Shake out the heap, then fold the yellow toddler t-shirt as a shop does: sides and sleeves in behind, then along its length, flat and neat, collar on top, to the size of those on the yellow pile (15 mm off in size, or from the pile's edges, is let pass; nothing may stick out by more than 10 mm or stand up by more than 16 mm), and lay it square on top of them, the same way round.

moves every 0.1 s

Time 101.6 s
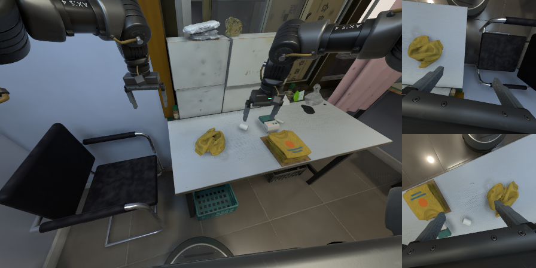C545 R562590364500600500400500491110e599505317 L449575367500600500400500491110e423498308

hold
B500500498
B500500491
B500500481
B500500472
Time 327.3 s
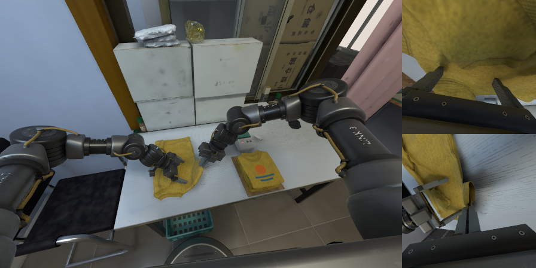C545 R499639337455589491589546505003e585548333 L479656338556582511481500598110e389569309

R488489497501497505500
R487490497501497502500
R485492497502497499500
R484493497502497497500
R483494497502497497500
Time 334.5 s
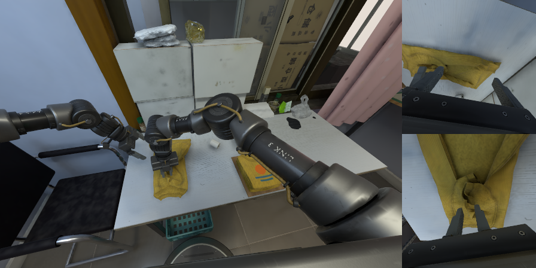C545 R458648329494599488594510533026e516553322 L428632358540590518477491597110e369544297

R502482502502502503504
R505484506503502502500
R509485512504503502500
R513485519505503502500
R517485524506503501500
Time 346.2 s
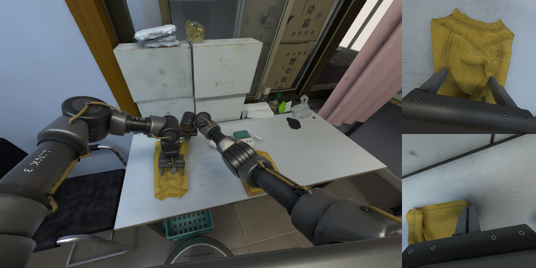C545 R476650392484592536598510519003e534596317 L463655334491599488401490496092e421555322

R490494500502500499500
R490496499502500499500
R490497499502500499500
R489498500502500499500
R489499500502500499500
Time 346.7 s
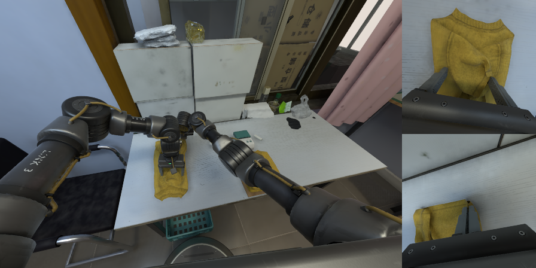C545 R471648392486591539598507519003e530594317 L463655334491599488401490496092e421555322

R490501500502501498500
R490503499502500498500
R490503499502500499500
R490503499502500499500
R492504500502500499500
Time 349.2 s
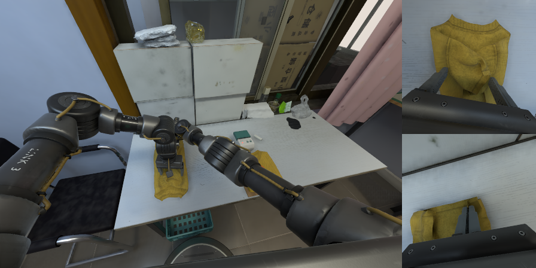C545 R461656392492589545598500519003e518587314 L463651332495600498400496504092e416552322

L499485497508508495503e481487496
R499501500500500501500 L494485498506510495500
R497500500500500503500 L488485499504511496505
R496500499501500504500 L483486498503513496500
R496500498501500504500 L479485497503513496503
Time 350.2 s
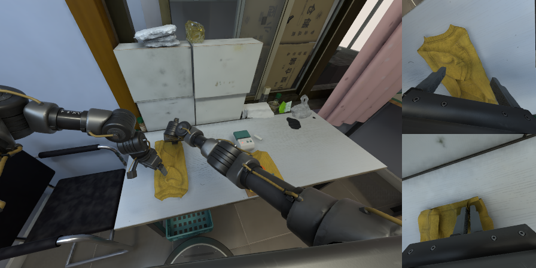C545 R458655391485587547598507519011e520591314 L446637330512599509411507545100e387541311

R497499500500500500515 L477489502500514498500e475490483
R496499499 L479490503500513498500e477491484
R495499499 L482491503501512497500e481493485
R494499499500500501497 L486495503500509498500
R494499499500500502500 L489497502500507499500
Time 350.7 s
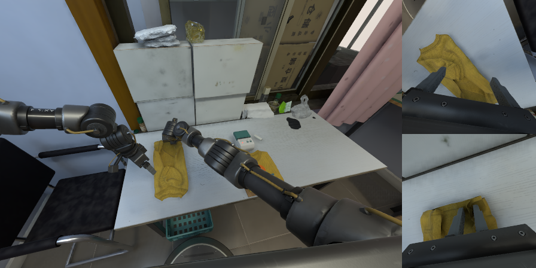C545 R456655391484587547598507519020e518589313 L437633332517598506422510562100e377537303

R494499498501500502500 L493498501500505499500
R494500498501500503500 L494498502500504499500
R493500498501500503500e500501500 L494499502500504499500
R493500498501501503500e500501499 L494499502500504499500
R494500497501500503500e502503500 L494499501500504499500
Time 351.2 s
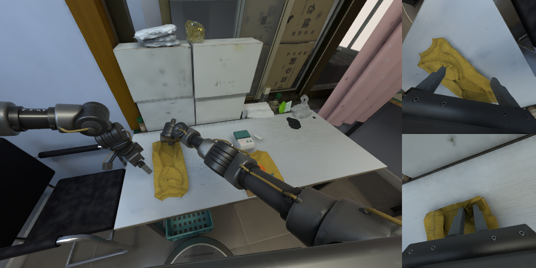C545 R452655390481585548598512518020e518590313 L434632333519598505427511568100e373537300

R496500497500500503503e504505499 L494498502500504499500
R499497498 L493498503500505499500
R501492498499501501500 L493498506501506500500
R502488499499502501497 L492498507501506500500
R502485499 L492497507501506500500
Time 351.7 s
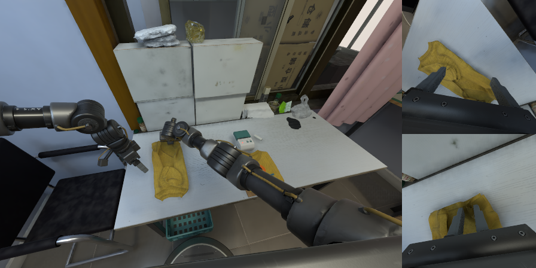C545 R452652389479585548597515517020e520592313 L430631335521598504434511575100e372537299

R503484498499501501500 L492497507501505500500
R504484498498502501508 L493498507501505501500
R507486497497504501500 L495499506501504501500
R511486497495505502510 L497499505501504500500
R516486496493507503500 L498499504501504500500
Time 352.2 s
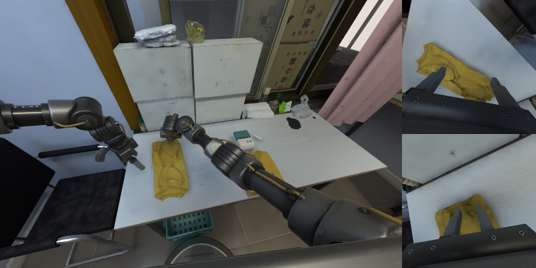C545 R456644388479587544598518510033e524594314 L427630338521598504440509580100e371536298

R520485496492508503505 L498498504501503500500
R522485496492509503500 L499498504501503500500
R524485496492509503506 L499499504501503500500
R525486495491510504500 L498499504501503501500
R525486496491510504505 L498499503500503501500
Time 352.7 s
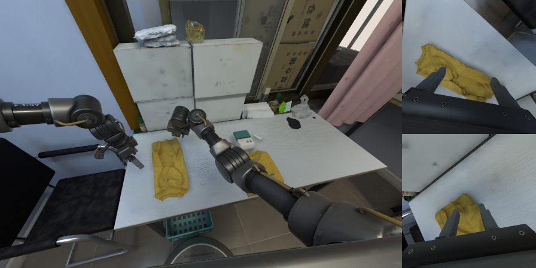C545 R467636385480592535597524492049e528598313 L426630340520598504445508583100e372535299

R525486496491510504500 L499499503500503500500
R523488496492509503500 L499499503501503500500
R515493497495506502500e498499500
Re502491507
Re505484513
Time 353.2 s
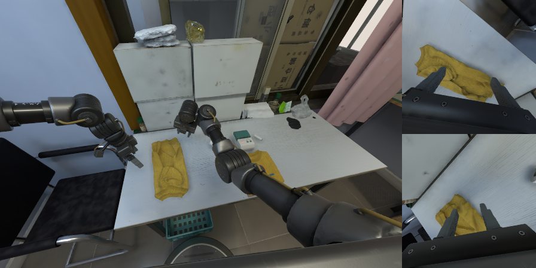C545 R475633384479593529594527479049e527599313 L426629341520598504447507585100e372535299

Re507481515
Re508480516
R500499500e508479516
Re510478516
R500499500499500500500e508478514
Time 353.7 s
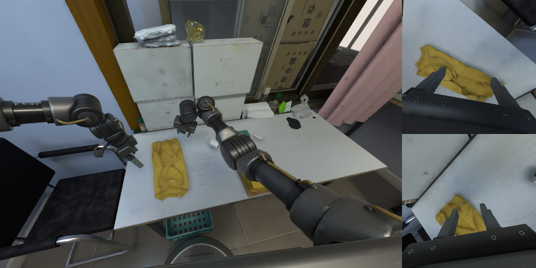C545 R475633384480593529594527479049e532590320 L426629341520598504447507585100e372535299

Re508478513
Re508479512
Re508479511
Re507480510
Re506480509
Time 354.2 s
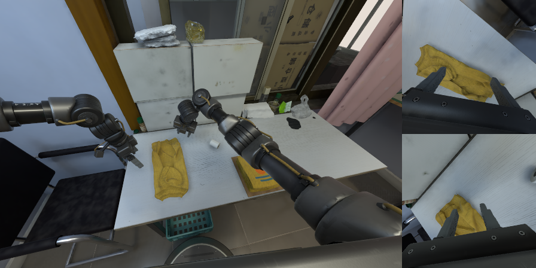C545 R475633384480594529594527479049e536579326 L426629341520598504447507585100e372535299

Re506481508
Re505480507
Re504482506
R500499500500500500500e504480506
Re503479506
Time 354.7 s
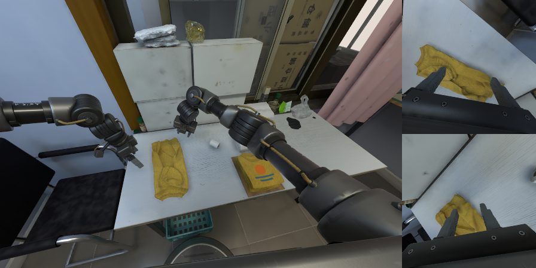C545 R475633384480594529594527479049e538570329 L426629341520598504447507585100e372535299

Re503479505
Re502480504
Re501480503
Re500478503
R504497499499501501506
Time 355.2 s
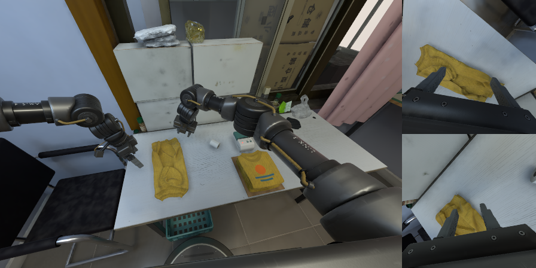C545 R475632384480594528594527479049e539559331 L426629341520598504447507585100e372535299

R511493498496504502500e512488504 L500500501500501500500
R516491497494507503511e515490505 L500499502500502500500
R515492497494507502500 L500499502500502500500
R510495497495505502500
L499499501500501500500
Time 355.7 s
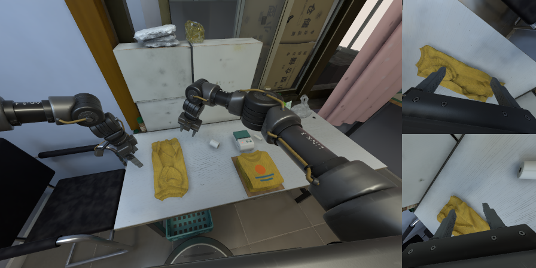C545 R481629383479595523591528468060e544555333 L426629342520598504449507586100e372535299

hold
hold
hold
B500500501
B500500511
R500500500 B500500529
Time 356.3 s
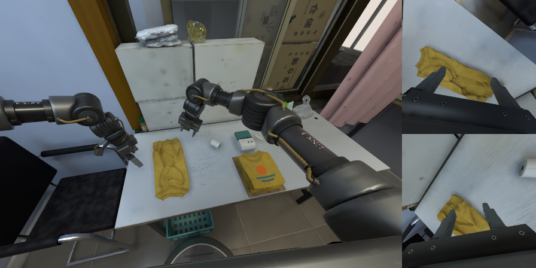C545 R481629383478595522590528468060e545555332 L425629342520598504450507586100e373535300

R498500500 L498500499 B500500545
B500500552
R497499499 B500500547
L500500499 B500500533
hold
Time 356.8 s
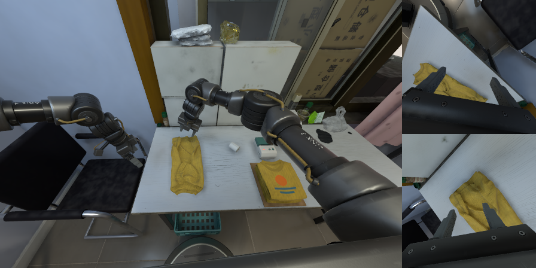C545 R481629383479595522591528468060e545555333 L425629342521598504450507586100e373535300

R505500501 L504499501
hold
hold
hold
hold
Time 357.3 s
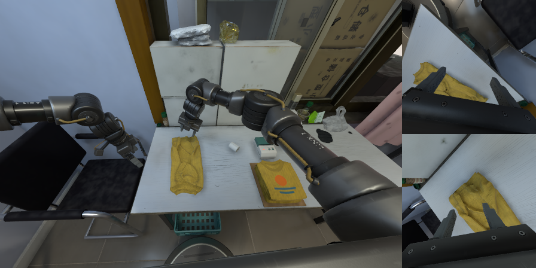C545 R481629383479595522591528468060e545555333 L426629342521598504450507586100e372535299

hold
L501500500
hold
hold
R500500499500501500497 L500500500500500500493
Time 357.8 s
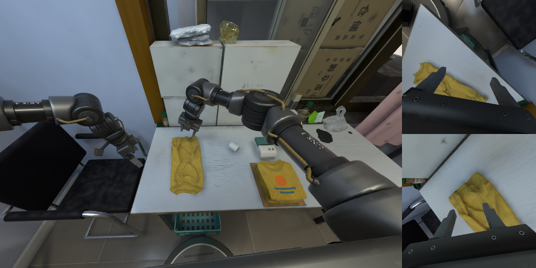C545 R481629383479595522591528468060e545555333 L425629342520598504450507586100e372535299

R502500496499504500500 L503500499500501500500
R504501492497507501500 L507501498500503500487
R506501489496510501500 L511501497501504500500
R508502486495512501495 L513502496501505501494
R509502483495513501500e512502502 L515502495501505501500
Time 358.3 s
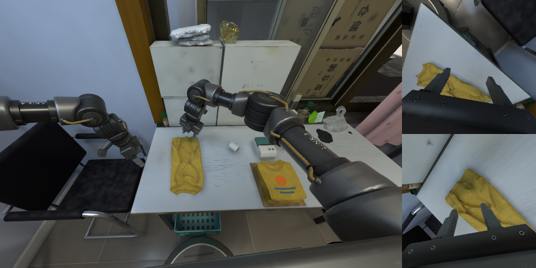C545 R483630378480596520584527453052e547557334 L430630340520598503455506589081e374535301

R510503480494514501497e514498502 L517502495500506501493
R511502479494516501500e514496502 L519502495500506500500
R512502477493517501497e514496502 L521503494501506500494
R512503476493517501500e516498501 L522503494501506500500
R513504474493518501500e517497501 L522503493501507501493
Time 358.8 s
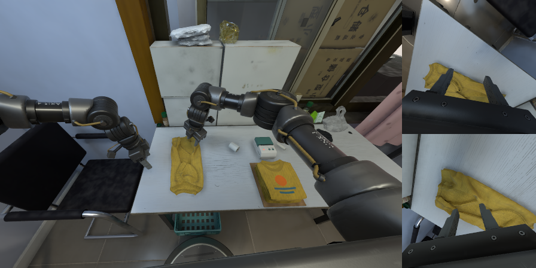C545 R489632367483597515567522429046e555556335 L440631338520598502464505593062e379536305

R513504473493518502500e517495502 L523503494501507501500
R513504473493518502495e515495502 L523504493501507501494
R513504473492518501500e514495501 L523504494500507500500
R512503473492518501497e515496500 L523503494500507500494
R512504474493518501500e514497500 L522504494501506500500
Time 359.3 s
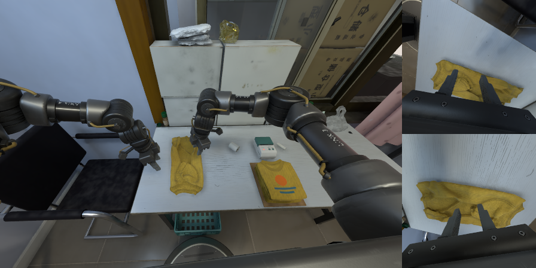C545 R495633353484598508541514410038e563553335 L451633335519598501476504597049e388536310

R511504474493517502497e515494500 L521504494501506501493
R511505474493517502500e512494501 L520505494501506501500
R510505475494516501500e511495500 L518506494501506501494
R509505477494514501500e510500500 L516505495501506500500
R508505479495512501495 L514505496500505500494
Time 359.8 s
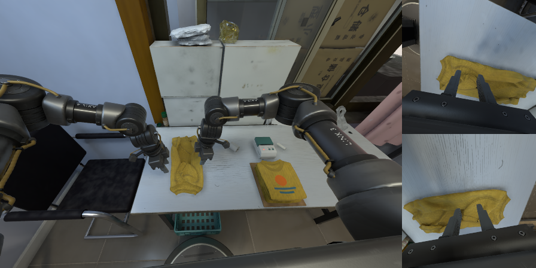C545 R500636341483599502514505401030e569551335 L460636332518598501486502599031e396538315

R506505481495511501500 L511505497500504500500
R505506483496510501491 L509506498500504500491
R502510486 L505509498
R499513489499502500492 L501512499500501500491
R497516491 L500516500
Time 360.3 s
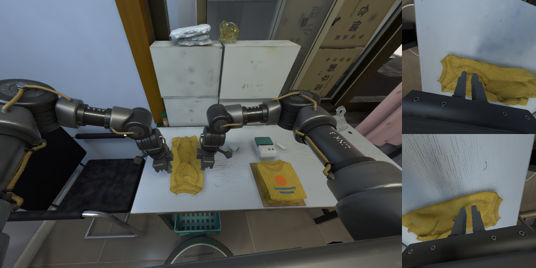C545 R501641334483598500503500400013e572556335 L463640331518598500490502600012e399541317

R497517492500500500494 L500518500500500500495
R497517494 L500518500
R498517495 L500517500
R499516497 L500515500
R500515499 L500514499e503509501
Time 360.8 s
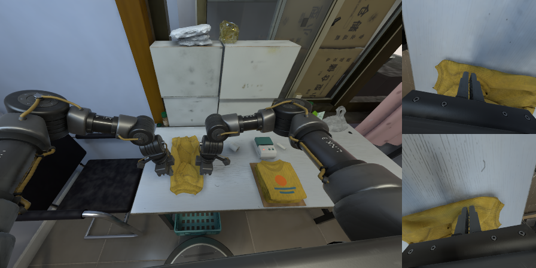C545 R500649332483598500503500400004e570563334 L463649331518598500490502600004e400548317

R500513500 L500513500e504507501
R500512500 L500513500
R500512500 L500512500
R500512500 L500511499
R500509500 L500509500
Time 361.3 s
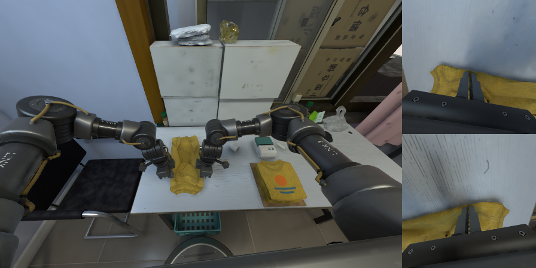C545 R500655332483598500503500400004e570567333 L463655331518598500490502600004e402552318

R500506500500500500511 L500507500501500500510
R500504500 L500504500
hold
hold
R501500499500500500510 L500500500500500500510
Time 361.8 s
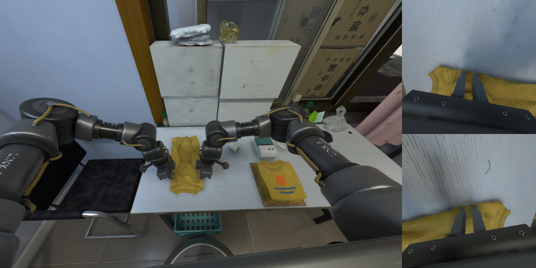C545 R500656332483598500503500400022e570569333 L463656331518598501490501600021e402553318

hold
R500500500500500500511 L500500500500500500511
hold
R500500500500500500511 L500500500500500500511
hold
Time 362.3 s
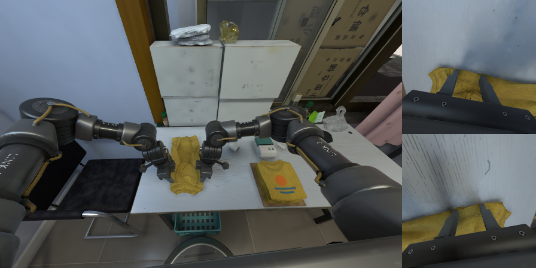C545 R500656332482598500503500400047e570569333 L463656331518598501490501600046e402553318

R500500500500500500510 L500500500500500500510
hold
R500500500500500500511 L500500500500500500511
hold
R500500500500500500510 L500500500500500500510
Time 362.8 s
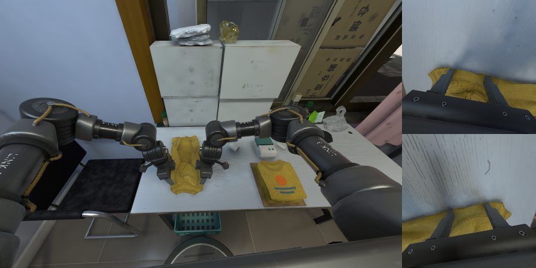C545 R500656332482598500503500400075e570569333 L463656331518598501490501600074e402553318

hold
R500500500500500500511 L500500500500500500511
hold
R500500500500500500510 L500500500500500500510
hold
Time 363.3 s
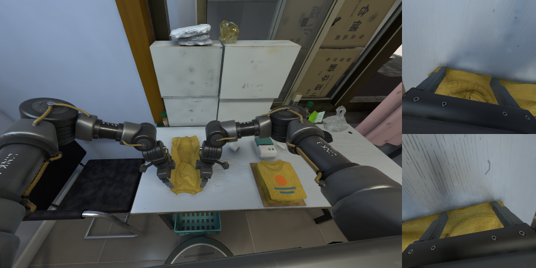C545 R500656332482598500503500400099e570569333 L463656331518598501490501600099e402553318

R500500500500500500511 L500499500500500500511
hold
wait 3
R500501500 L500501500
R500502499 L500502500
R500502498 L500502498
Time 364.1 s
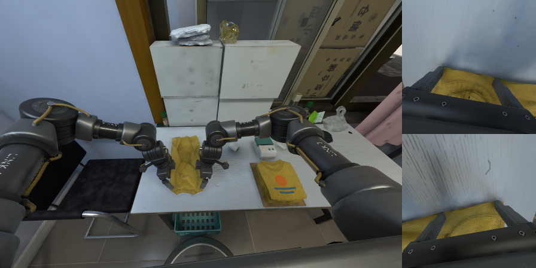C545 R500657332482598500503500400110e570569333 L463656331518598501490501600110e402553318

R501501496 L501501496
R501500495 L501500494
R501500493 L501500493
R501500492 L501500492
R501501491e499499500 L501500491
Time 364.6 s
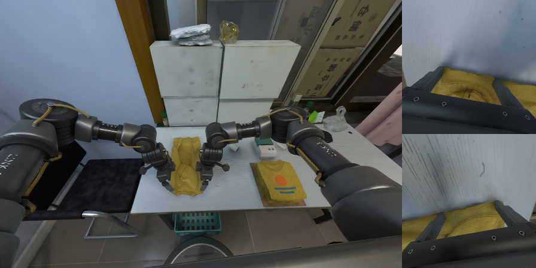C545 R501657329482598500503500400110e570569333 L464656328518598501490501600110e401554317

R501501491 L501500490
R501500490 L501501490
R501500489 L501501490
R501500490 L501500490
R500501490 L501500489
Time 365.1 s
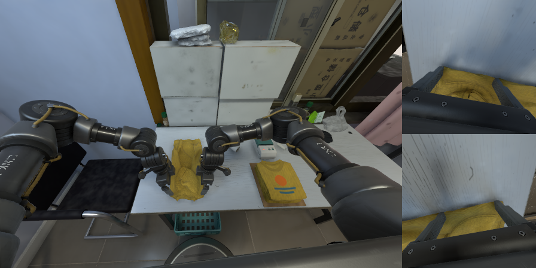C545 R501657324482598500503500400110e570570333 L464657323518598501491501600110e401555317

R500501490 L501500490
R501500491 L501500491
R501500493 L501500492
R501501494 L501501494
R500500495 L500500495
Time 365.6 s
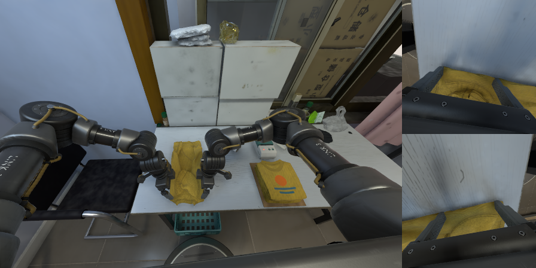C545 R501657320482598500503500400110e570571333 L464657319518598501490501600110e400555317

R500496497 L500496497e502494501
R500492499 L500491499
R500486500 L500486500
R500482500 L500483500
R500481500 L500482500
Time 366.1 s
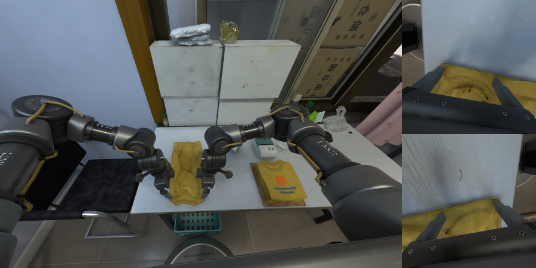C545 R501652319482598500503500400110e570567333 L464652319517598501490501600110e400551317

R500482499 L500482500
R500484500 L501484500
R500488500 L500487500
L500493500
R500498500
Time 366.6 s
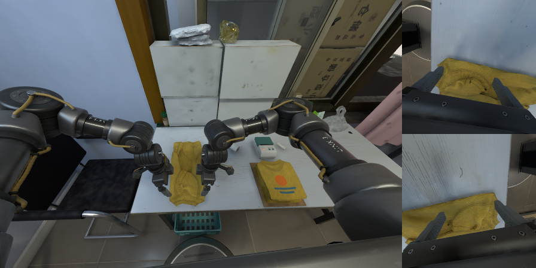C545 R501645319482598500503500400110e570562334 L464645319518598501491501600110e399545317

hold
hold
hold
R500499507500500500488 L499500506500500500489
R501499514500500500477 L497500514500500500477
R501500522e503495500 L495500522500501500500
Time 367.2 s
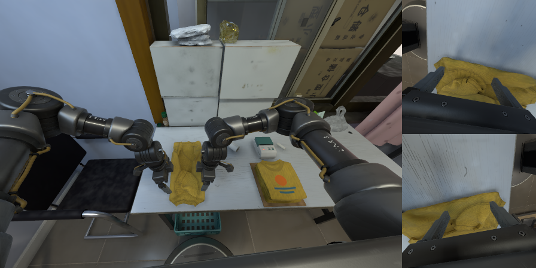C545 R502645323483598500503500400087e571562334 L464645322517598500491501600099e399545317

R501501526500500500485e504495500 L494500527500502500469
R501500532500499500500e504495500 L493500531500502500500
R501500535500499500488e501494501 L493500534501502500486
R501499537 L493500537501502500500
R501500537501500500489 L493500538501502500489e508497503
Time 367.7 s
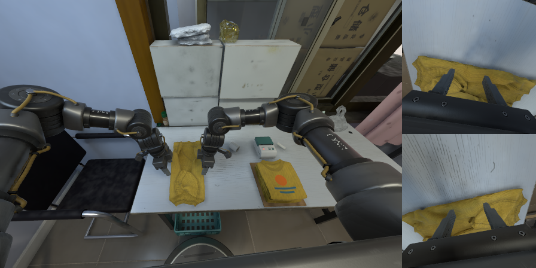C545 R502645339483599499504500400057e572559334 L460644339518598500494501600057e400544317

R501499537 L493499538
R502500535500499500488 L494500535500502500488
R501500532 L494501531
R500500528501500500494 L496501527501501500494
R500502523 L497502522
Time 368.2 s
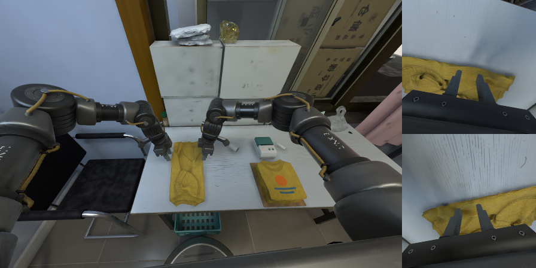C545 R503645355483599499505500400034e569557335 L458645355518598500497501600034e405545319

R500504518501500500493 L499504518501500500493
R499507515 L500507515
R499509514500500500493 L501509514500500501493
R499510511 L501510511
R499509509 L501509509500500500500
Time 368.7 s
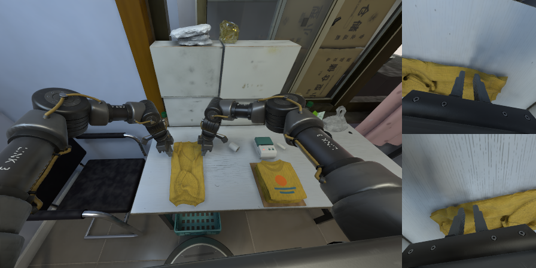C545 R502649362483599499505500400020e564559334 L458649362517599500497501600020e411548320

R498508504 L501508505
R497507501 L503507501
R496506500 L504506500
R495506500 L505506500
R495506500 L506506500
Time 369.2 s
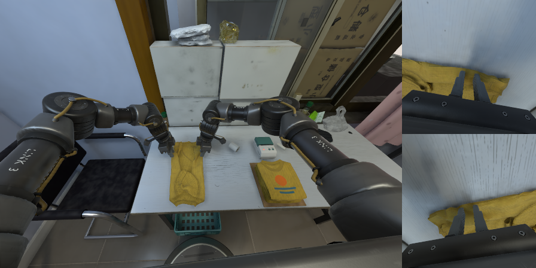C545 R500653363483598500505500400020e561562334 L460653363517598500497501600020e413551321

R495506499 L506506500
R496505500 L505505500
R496505499 L504505500
R496505500 L504505500
R496504500 L504504500
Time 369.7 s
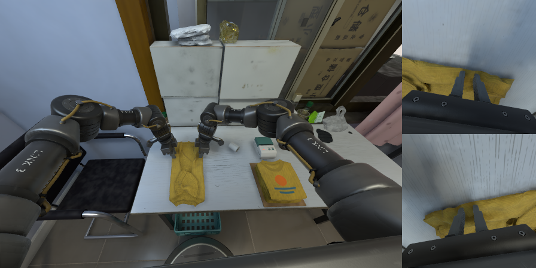C545 R498655363483599500505500400020e559564334 L462655363517598500497500600020e416554322

R497503500 L503503500
R498502500500500500509 L502502500500500500509
hold
L501501499
hold
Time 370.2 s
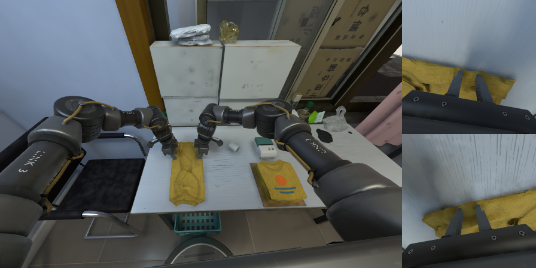C545 R498656363483599500505500400029e557564334 L463656363517598500497500600029e417555322

R500500500500500500509 L500500500500500500509
L500500500
R500500500500500500509 L500500500500500500509
hold
R500500500500500500509 L500500500500500500510
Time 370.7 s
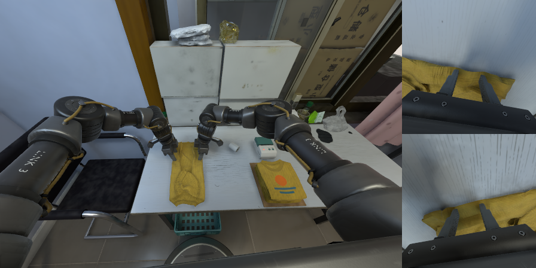C545 R498656363483599500505500400053e557564334 L463656363517598500497500600053e417555322

hold
R500500499500500500510 L500500500500500500508
hold
R500500500500500500509 L500500500500500500510
hold
